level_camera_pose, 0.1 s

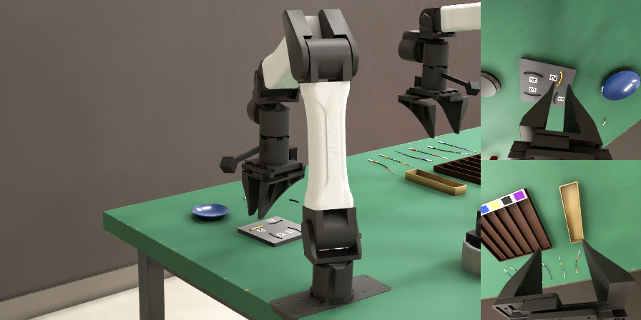R 465 429 1759, 0 100 0, -85 0 -53, 75. L 33 508 1431, 0 100 2, -67 -2 74, 23. Camera 550, 0 27 96, 100 -1 0
R616607690500600500415500447075 L508627608500600502433498574023

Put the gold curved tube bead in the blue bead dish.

L508627608500600502434498575023
